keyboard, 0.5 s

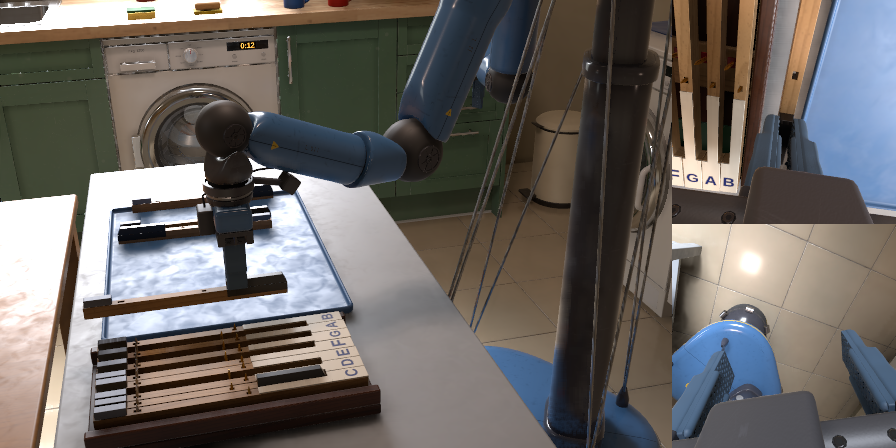R 320 602 1985, 0 100 0, 71 0 70, 94. L -155 550 1005, 0 100 0, -23 0 97, 11. Base. Camera 658, -1 42 91, 100 2 0

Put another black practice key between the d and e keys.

L> d37 f1 s106 x10
